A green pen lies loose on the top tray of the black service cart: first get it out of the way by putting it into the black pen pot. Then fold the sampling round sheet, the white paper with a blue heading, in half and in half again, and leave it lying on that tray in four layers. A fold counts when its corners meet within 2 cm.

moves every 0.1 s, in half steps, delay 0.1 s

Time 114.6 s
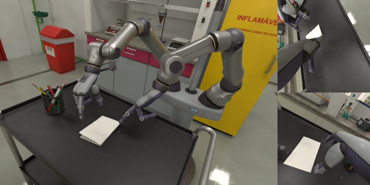C531 R459605380519598491447502415062t519495637i528611638m506536599r489531588 L521605366526589462594468488034t561386582i534340604m506330610r490475588

R515534473498498496500 L469506465500498500500
R518544470498498496500 L461510454
R515542476498498496500 L458508451
R510542484 L455510449499498501500
R503542494 L456510450
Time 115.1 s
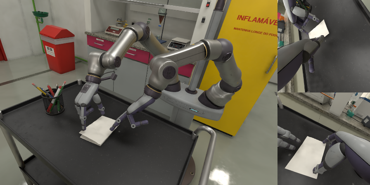C531 R463615374522597491449504414062t519495637i528611638m505536599r489531588 L511608354526589463594468490034t561386582i534340604m506330610r490475588

R500534500 L465518456
R500526500 L477528464
R500514500 L491530478
L501532490
L506534494
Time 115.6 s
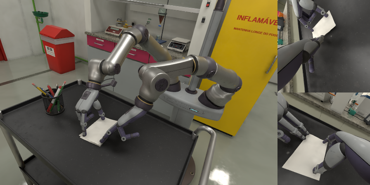C531 R463620373522597490449503414062t519495637i528611638m506536599r489531588 L506615347526589462594468490035t561386582i534340604m506330610r490475588

L506534497
L507528498
hold
hold
hold
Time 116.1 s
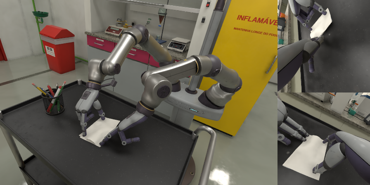C531 R463620373522597490449503414062t520495637i528611638m505536599r489531588 L506618346522590462595472489036t561386582i534337600m506328608r490475588

Rt496495499i500501500 L507496498
Rt495490497i500503499 L513478498
Rt495489497i500504499 L521460498
R501504501t496491497i500505499 L530444501500498497500
R501492501t498495498 L545440505501498501500
